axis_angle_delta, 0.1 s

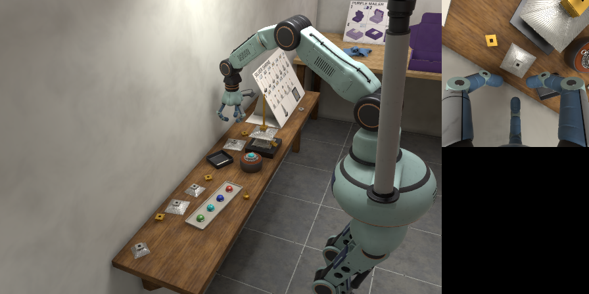R 582 -175 128, 0 0 -100, -13 99 0, 42, tips 0 -31 133, 24 14 132, -24 14 132. Base. Camera -73 1186 961, 40 -74 -54, -90 -44 -5

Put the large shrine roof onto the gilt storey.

position: 0.0 0.0 -4.1; rotation: -0.28 -0.96 -0.03 0.3; gripper: 4.0; thumb: 0.0 -0.1 0.0; index: 0.0 0.1 0.0; middle: 0.0 -0.1 0.0
